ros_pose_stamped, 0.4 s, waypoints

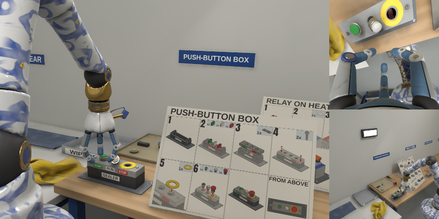R 470 35 118, 9 4 -100, -86 -51 -10, 42, tips 0 -29 146, 24 14 147, -25 15 146. Base. Camera -289 -388 468, 93 28 -23, 29 -96 3
pose: {position: {x: 0.4698, y: 0.0350, z: 0.1177}, orientation: {x: -0.867, y: 0.496, z: -0.029, w: 0.039}}
gripper: {position: 0.0419}
thumb: {thumb_x: 0.0000, thumb_y: -0.0294, thumb_z: 0.1463}
index: {index_x: 0.0244, index_y: 0.0141, index_z: 0.1469}
middle: {middle_x: -0.0254, middle_y: 0.0147, middle_z: 0.1465}
base: {forward: 0.0000, left: 0.0000, turn_left: 0.000}

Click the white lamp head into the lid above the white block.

pose: {position: {x: 0.4951, y: 0.0259, z: 0.1150}, orientation: {x: -0.846, y: 0.503, z: -0.109, w: 0.143}}
gripper: {position: 0.0204}
thumb: {thumb_x: 0.0000, thumb_y: -0.0176, thumb_z: 0.1428}
index: {index_x: 0.0100, index_y: 0.0059, index_z: 0.1409}
middle: {middle_x: -0.0105, middle_y: 0.0066, middle_z: 0.1407}
base: {forward: -0.0010, left: 0.0001, turn_left: 0.000}
